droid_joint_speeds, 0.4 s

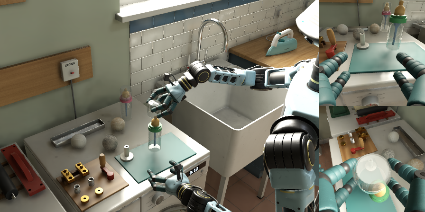R joints 50 35 -52 103 55 -55 97, 581 -25 1080, 54 59 -61, 73 -68 0, 44, tips 19 -30 130, 19 31 131, -19 32 131, -19 -31 131. L joints -26 18 -10 115 -110 14 -151, 459 130 932, 86 -47 -20, -48 -88 0, 76, tips 19 46 131, 19 -46 131, -19 -46 131, -19 46 131. Torso joints 787. Base. Camera 67 909 1785, 39 -74 -55, -87 -49 3

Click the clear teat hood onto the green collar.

[-0.03, 0.06, 0.03, -0.02, 0.07, 0.04, -0.09, 0.74, 0.000, 0.000, 0.000, 0.000, 0.000, 0.000, 0.000, 0.000, 0.000, 0.000, 0.000, 0.000, 0.00, 0.00, 0.00, 0.00, -0.01, 0.00, 0.00, 0.32, 0.000, 0.000, 0.000, 0.000, 0.000, 0.000, 0.000, 0.000, 0.000, 0.000, 0.000, 0.000, 0.000, 0.000, 0.000, 0.000]
